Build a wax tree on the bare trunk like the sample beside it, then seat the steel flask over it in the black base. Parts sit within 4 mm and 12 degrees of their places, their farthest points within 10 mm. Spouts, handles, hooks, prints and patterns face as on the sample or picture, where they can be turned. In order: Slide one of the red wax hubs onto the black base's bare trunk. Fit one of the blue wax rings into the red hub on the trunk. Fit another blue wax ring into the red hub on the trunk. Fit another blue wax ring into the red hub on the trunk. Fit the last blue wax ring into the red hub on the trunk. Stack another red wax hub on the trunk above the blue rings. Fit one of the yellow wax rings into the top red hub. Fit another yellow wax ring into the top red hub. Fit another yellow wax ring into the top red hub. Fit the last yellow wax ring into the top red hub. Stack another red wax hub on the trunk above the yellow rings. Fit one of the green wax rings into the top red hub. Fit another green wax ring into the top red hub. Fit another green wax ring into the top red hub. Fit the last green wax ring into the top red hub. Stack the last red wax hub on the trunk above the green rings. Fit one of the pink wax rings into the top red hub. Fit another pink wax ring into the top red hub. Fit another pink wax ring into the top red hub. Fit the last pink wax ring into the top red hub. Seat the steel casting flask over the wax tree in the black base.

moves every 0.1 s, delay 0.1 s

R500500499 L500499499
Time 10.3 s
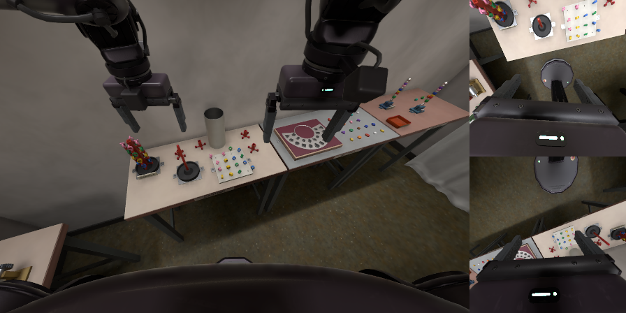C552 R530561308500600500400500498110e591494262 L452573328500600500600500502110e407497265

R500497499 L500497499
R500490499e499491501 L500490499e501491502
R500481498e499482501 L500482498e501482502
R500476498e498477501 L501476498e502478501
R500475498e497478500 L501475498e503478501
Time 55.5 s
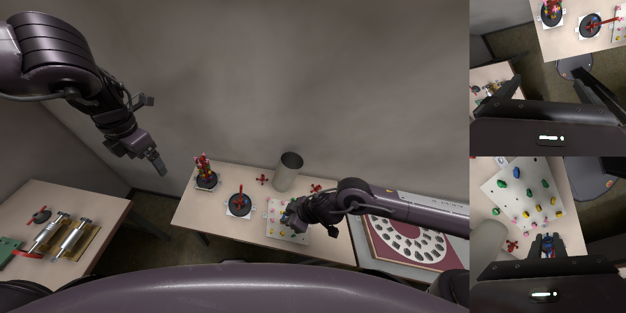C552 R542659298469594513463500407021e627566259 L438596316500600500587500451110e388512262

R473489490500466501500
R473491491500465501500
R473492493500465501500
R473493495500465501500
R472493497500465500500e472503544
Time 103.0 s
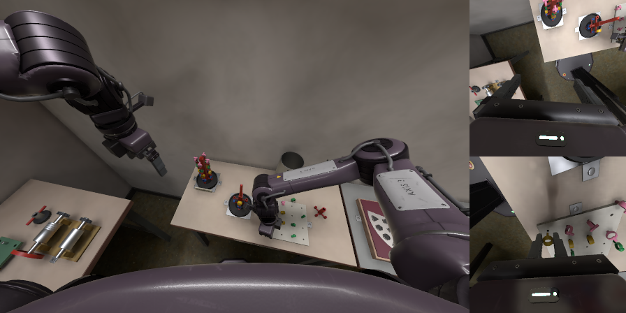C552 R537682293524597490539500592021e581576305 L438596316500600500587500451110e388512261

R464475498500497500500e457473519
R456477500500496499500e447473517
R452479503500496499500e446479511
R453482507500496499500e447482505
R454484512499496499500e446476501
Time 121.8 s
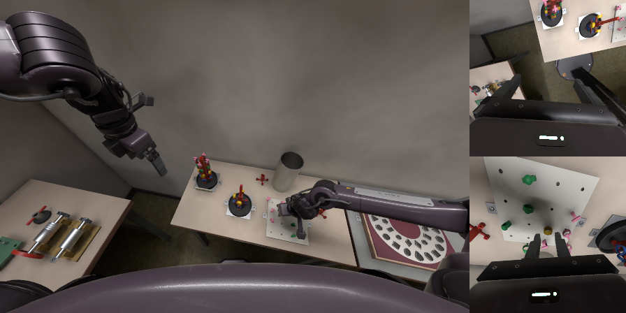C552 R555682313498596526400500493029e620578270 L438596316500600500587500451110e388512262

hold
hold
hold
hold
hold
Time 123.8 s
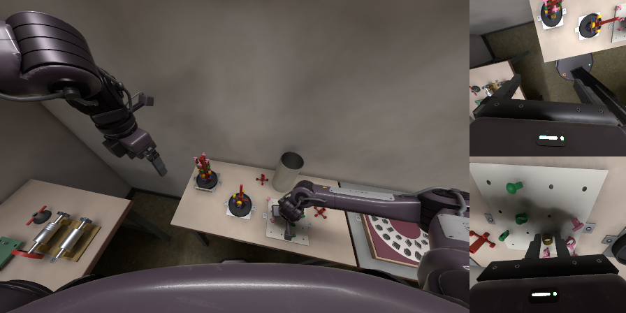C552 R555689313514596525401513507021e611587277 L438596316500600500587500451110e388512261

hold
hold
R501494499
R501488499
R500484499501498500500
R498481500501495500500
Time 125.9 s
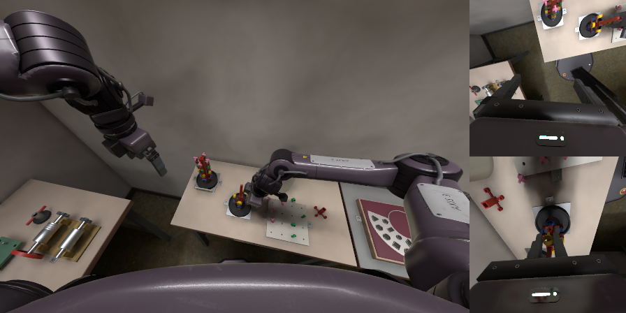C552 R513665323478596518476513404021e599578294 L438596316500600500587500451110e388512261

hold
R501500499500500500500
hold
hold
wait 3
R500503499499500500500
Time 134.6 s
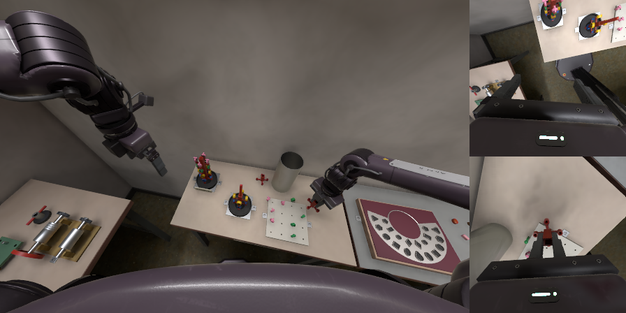C552 R580666319499600500537500407017e623563269 L438596316500600500587500451110e388512261

R455471507499509502500
R454471506499509503500
R454471506499510503500
R454472506499510502500e480490530
R454473506500510501500e476479533
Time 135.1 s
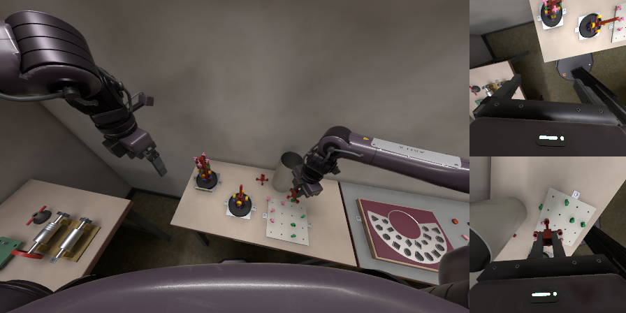C552 R557652323494600499521500402017e615561282 L438596316500600500587500451110e388512261

R454473506500510501500e472472533 Le501498502
R454473505500510501500e468468531
R454474504500511500500e464467529
R453476504500512499500e457471528
R452479504500512498500e451472526
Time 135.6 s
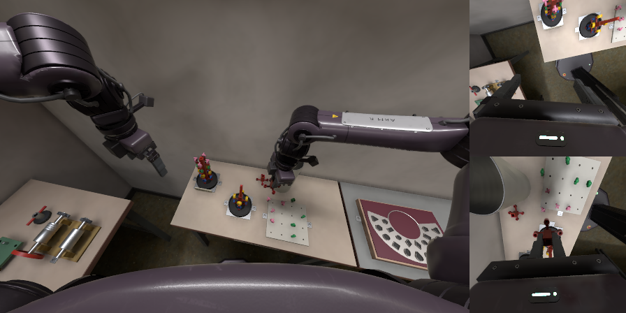C552 R532638326494600500502500400017e597544299 L438596316500600500587500451110e388512261

R452482503500512497500e448472522
R454486502500511497500e447479518
R458491501499509497500e453490514
R469496500500506498500
R482499500500503500500
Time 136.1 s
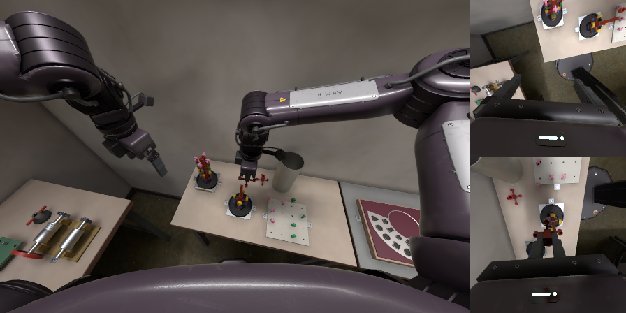C552 R507630328500600500482500402017e572535307 L438596316500600500587500451110e389512261

R494499500
R500499499
hold
hold
hold
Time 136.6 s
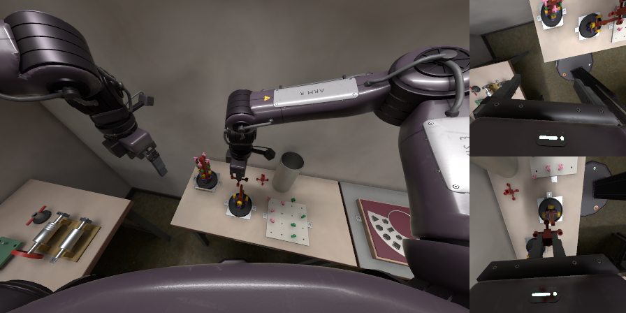C552 R503630328500600500480500402017e570535308 L438596316500600500587500451110e388512261

hold
hold
hold
hold
hold
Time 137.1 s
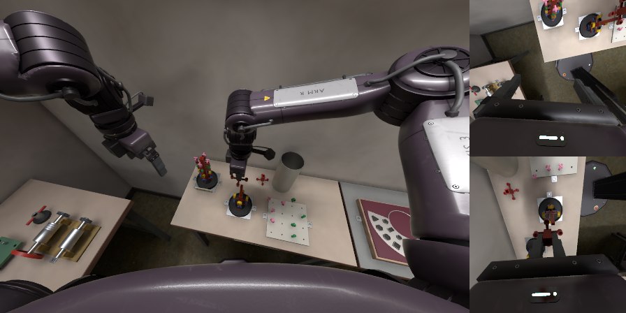C552 R504630328500600500481500402017e570535308 L438596316500600500587500451110e388512261

R502500499
hold
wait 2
R504500495
R507502490501501500500
R507503489
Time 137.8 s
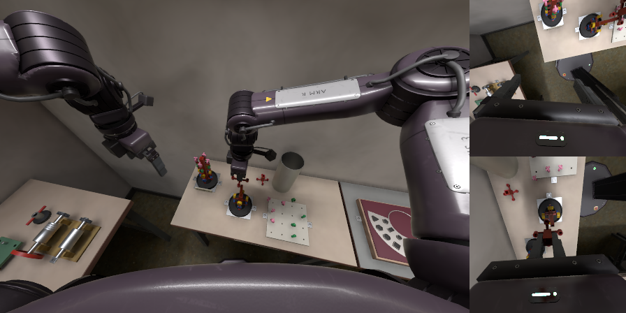C552 R505631326500600500480500402017e572536307 L438596316500600500587500451110e389512261

R506504490
R504506493
R502507497
R501507499
R501507499
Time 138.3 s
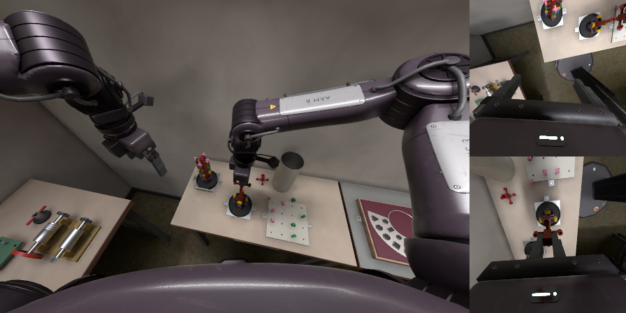C552 R506634324500600501480501402017e574538308 L438596316500600500587500451110e388512261

R501507499
R501507499
R502511499
R502515499
R501521499
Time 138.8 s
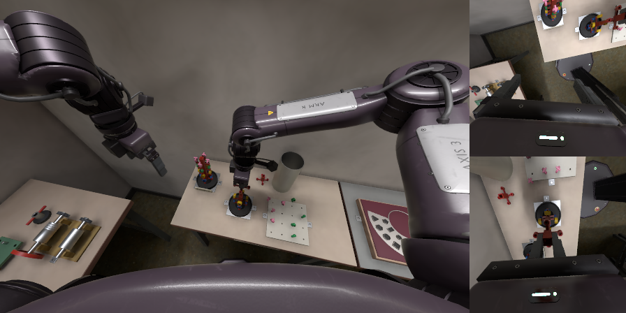C552 R507641324500600500480500402017e573541309 L438596316500600500587500451110e388512261

R501526499
R501527499e491514504
R502526499e492512503
R502521499
R501516499
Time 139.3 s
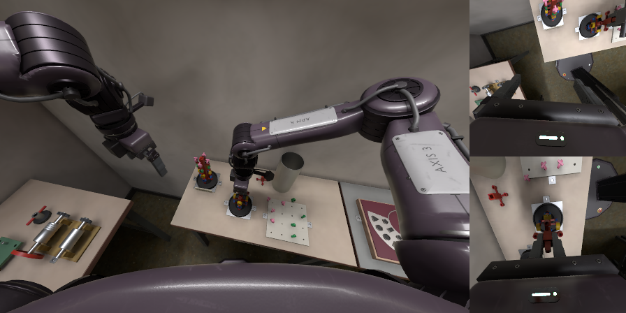C552 R507655324500600500480500402017e570548310 L438596316500600500587500451110e389512261

R501511499
R501508499
hold
R501500499
hold
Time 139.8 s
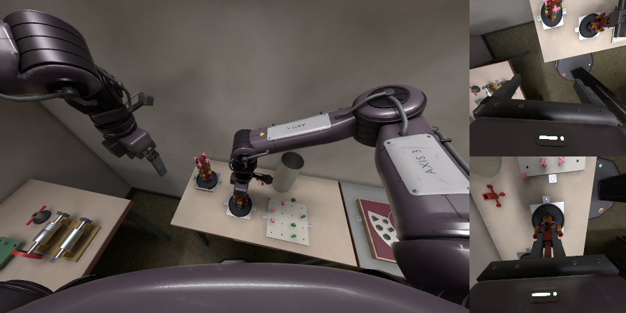C552 R507658324500600501480500402017e569551311 L438596316500600500587500451110e388512261

hold
R501501499
R501503499
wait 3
R501499499500500500517
hold
hold
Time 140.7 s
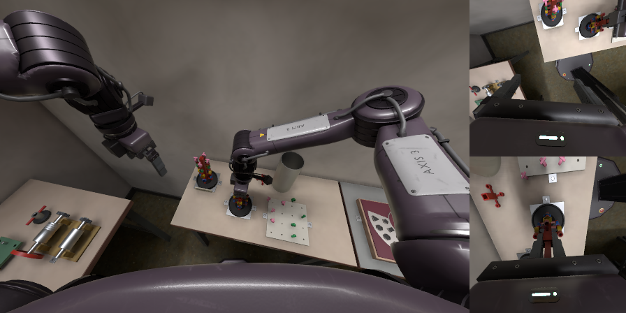C552 R507658324500600500480500402017e569551311 L438596316500600500587500451110e388512261

hold
hold
hold
hold
hold
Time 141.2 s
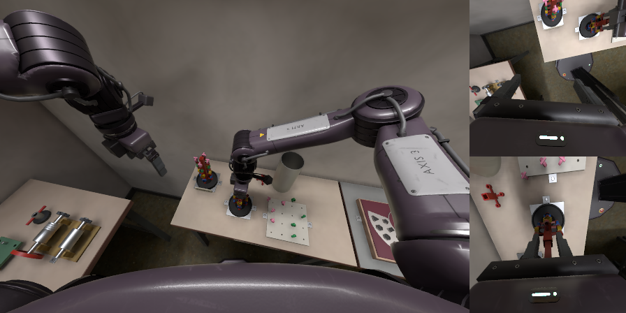C552 R507658324500600500480500402034e569551311 L438596316500600500587500451110e388512261

R501494499
R502487498500501500500
R508484498500503500500
R517485497501507500500
R530492496501515501500
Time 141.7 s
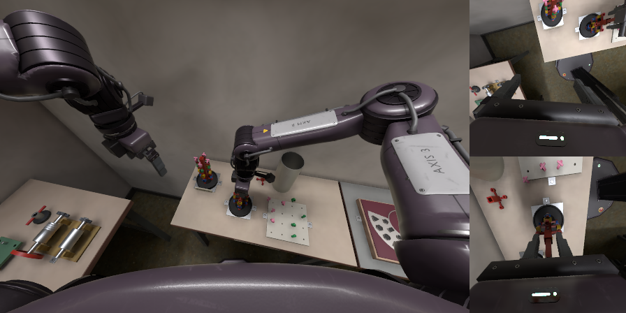C552 R510653324500600501474501403034e574548310 L438596316500600500587500451110e389512261

R541501496501522503495e544501486
R547512497502527506500e550508480
R549520498504530507500e553514474
R548526500506532507500e549520471
R546528503507532506500e543521468
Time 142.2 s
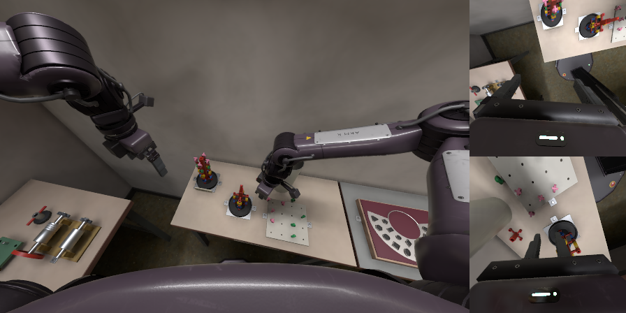C552 R534661323492599509429501429029e600554297 L438596316500600500587500451110e388512261

R546529504507532505500e535518469
R546529506507533504500e529516471
R547527507506533503500e523518472
R548524507504532501500e518519475
R543520507503529500500e511514483
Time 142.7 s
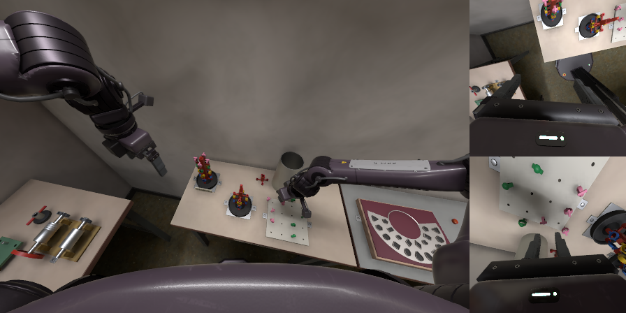C552 R560676327497597524401500484029e616563281 L438596316500600500587500451110e388512261

R534515506502524500500
R522510503501517500500
R511506501501511500500
R503503499
R500500499500501500500
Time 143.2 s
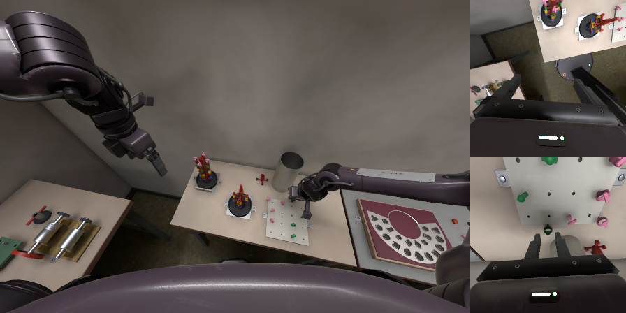C552 R571682329504596526401500513029e618566278 L438596316500600500587500451110e388512261

R500499499
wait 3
R499499499
R498499499
hold
hold
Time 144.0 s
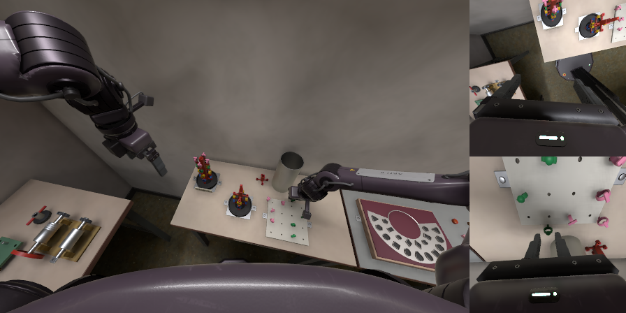C552 R570682329504597526401500513029e617566278 L438596316500600500587500451110e388512261

hold
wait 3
R499501499500502498500
R499503499499503495500
R500505499499504493500
R500507499499505491500
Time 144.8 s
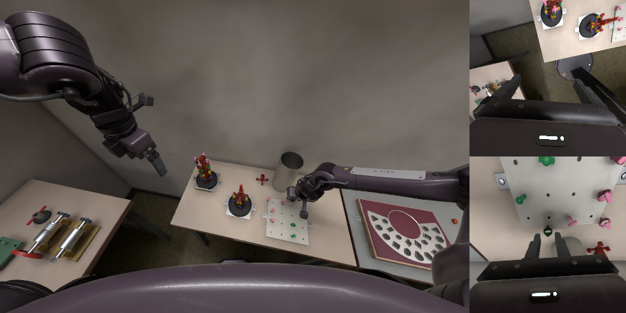C552 R570683329511596525402506517029e614568282 L438596316500600500587500451110e388512261

R500510499499504493500
R499511499
R500510498
R501508498
R501504499
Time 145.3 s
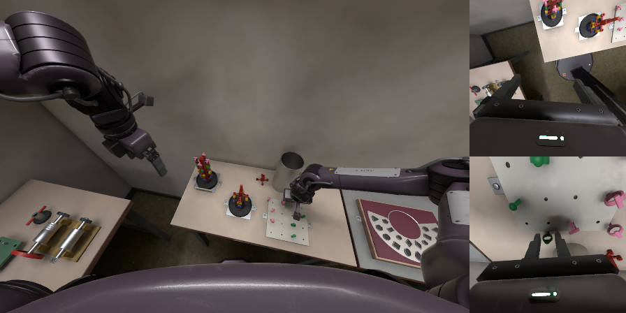C552 R571689329517596523403513521029e610572286 L438596316500600500587500451110e388512261

R500501499
hold
R499500499500500500492
Re497498504
R500499499
hold
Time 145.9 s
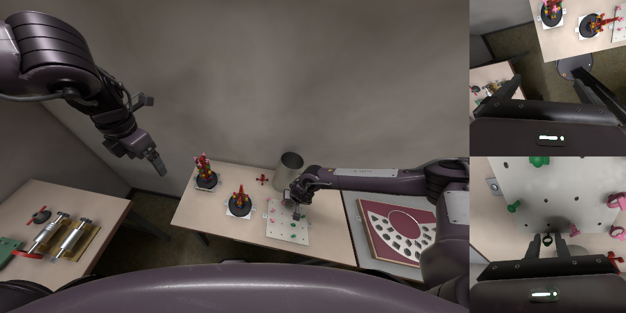C552 R570689329517596523403513521029e609572287 L438596316500600500587500451110e388512261

hold
hold
hold
hold
R500493499
R500486499
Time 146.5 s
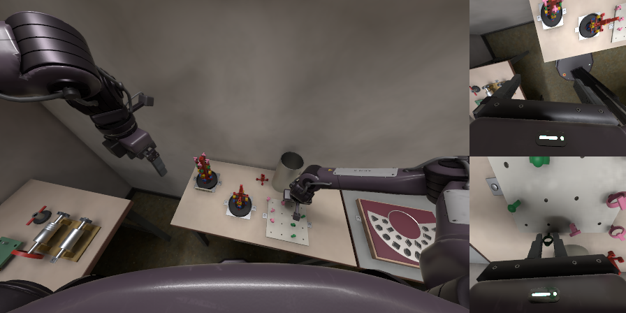C552 R571688329517596523403513521021e610571287 L438596316500600500587500451110e388512261

R499481499500498500500
R496479498500495500500
R487473496500488500500
R478469494500480500500
R466468494501473500500e499485503
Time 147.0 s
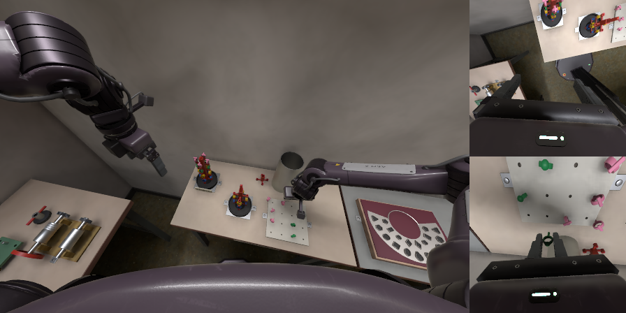C552 R563673327511596527401512497021e613565284 L438596316500600500587500451110e388512261

R456470494501468500500e493485510
R451473495501467500500
R448476495500467500500
R447479496500466500500
R447480497500466500500e476489522
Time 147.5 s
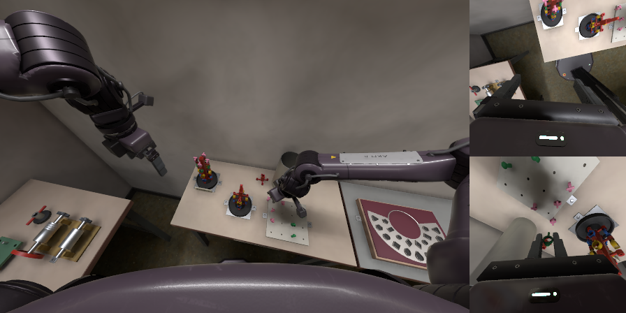C552 R538661325495595529418513444021e608559291 L438596316500600500587500451110e388512261

R448481497499467499500
R451483496499467499500
R461488496500469500500
R473493496500473500500e486494510
R485498496500480500500e491496507
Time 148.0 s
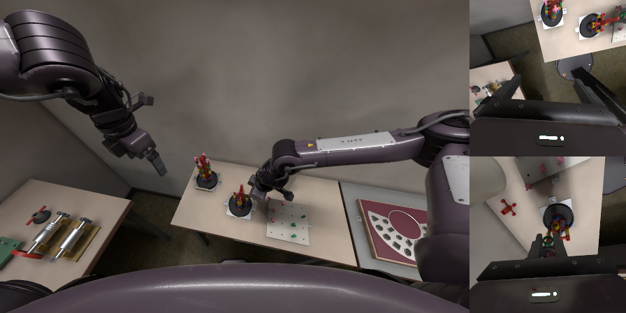C552 R515653323481596521465513407021e596555301 L438596316500600500587500451110e389512261

R494502498500487501500e498500502
R499502499500493501500
R501500499500498500500
hold
hold
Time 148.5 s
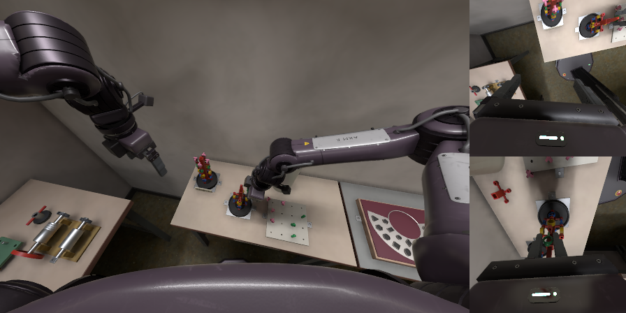C552 R513654323478596518477513404021e595554301 L438596316500600500587500451110e388512261

R500499499
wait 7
R501500499
hold
hold
hold
R501503498
R501507498
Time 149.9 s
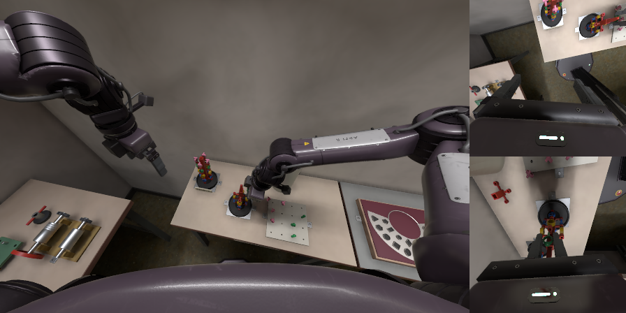C552 R513655323478596518477513404021e595555301 L438596316500600500587500451110e388512261

R500509499
R500508499
R501506499
R501505499
hold
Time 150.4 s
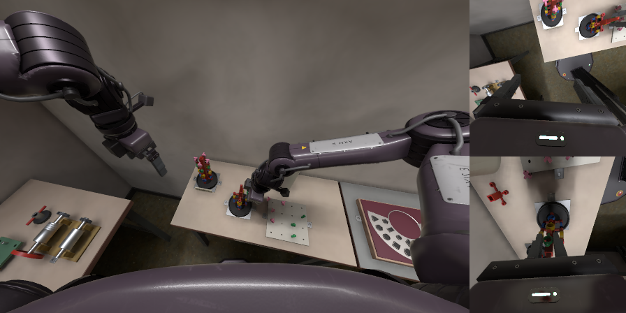C552 R513659323478596518477513404021e594557301 L438596316500600500587500451110e388512261

hold
hold
R500500499500500500512
hold
hold
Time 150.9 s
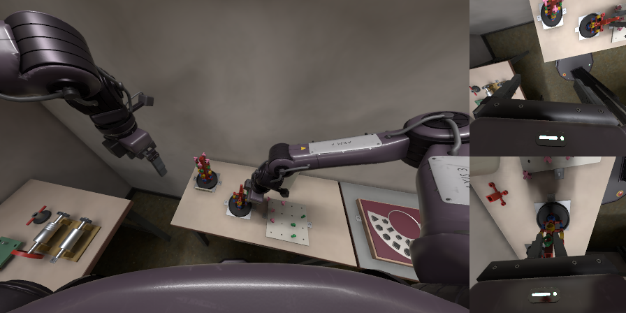C552 R513659323478596518477513404025e594558302 L438596316500600500587500451110e388512261

hold
R501499499
hold
hold
hold
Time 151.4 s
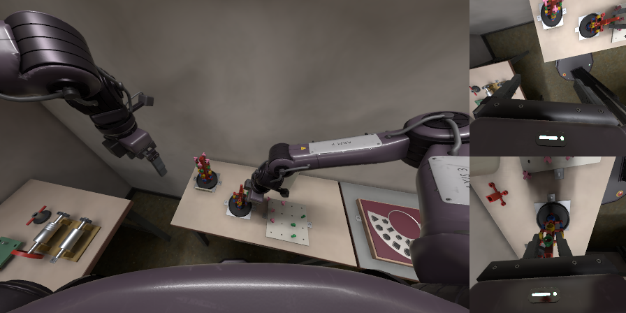C552 R513659323478596518477513404033e594557302 L438596316500600500587500451110e388512261

R501497499
R502494498500498500500
R506492497499492499500
R511492496499485500500
R521496493498478501500e520489486
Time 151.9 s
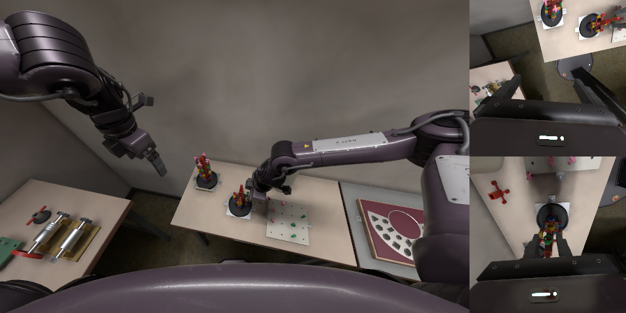C552 R516656322477596514489512401033e598555300 L438596316500600500587500451110e388512261

R532501489497474501496
R539509484497471500500
R542517480498470498500e522507481
R540523479500470495500e516514486
R537526478501470492500e508516492 Le502500502
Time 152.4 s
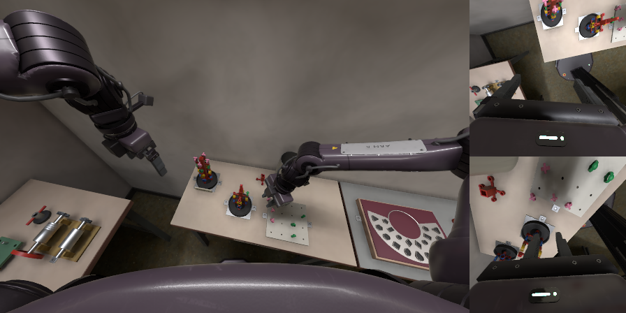C552 R536663314476597497541507409029e609555289 L438595316500600500587500451110e388512261

R535526478503470490500e506517493
R534524479505471489500e504512495
R535523480506471490500e508512490
R536520481505472492500e513515482
R533517484504475495500e513512480
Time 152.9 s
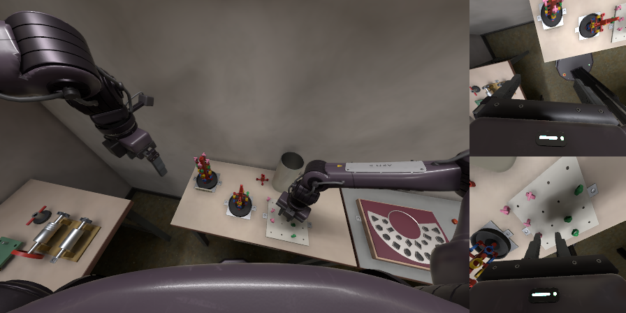C552 R557677302497600498586501449029e615564283 L438596316500600500587500451110e388511261

R527513489503479497500e511506483
R518509494502485498500e506503490
R509506497501491498500e501504497
R502503499500496499500
hold
